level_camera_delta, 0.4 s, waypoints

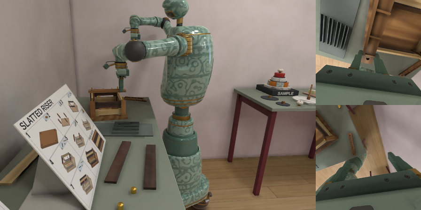R -179 114 1758, 0 100 1, 1 -1 100, 110. L -202 304 1225, 0 100 0, -25 0 97, 34. Base. Camera 485, 1 31 95, 100 -4 0

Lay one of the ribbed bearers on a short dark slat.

R500500500 L499510498500495500466 B500500500
